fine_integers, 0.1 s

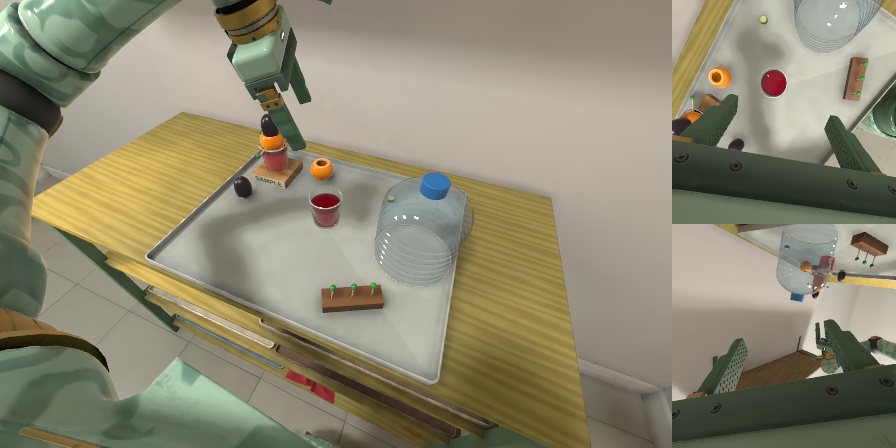R 369 -278 241, 57 79 -21, -79 47 -39, 86. L 474 257 297, 28 -19 -94, -89 -41 -18, 98. Base. Head 26 48. Camera 145 35 491, 60 30 -74, 44 -90 0
36876,-27765,24149,-11293,14014,3829,8599,47391,25691,29689,25833,-16967,5380,9800,0,0,0,4565,8346

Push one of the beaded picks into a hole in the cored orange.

38138,-24893,22102,-13031,13528,3416,7998,49711,26749,27461,24795,-19270,4755,9500,1,0,0,4562,8345
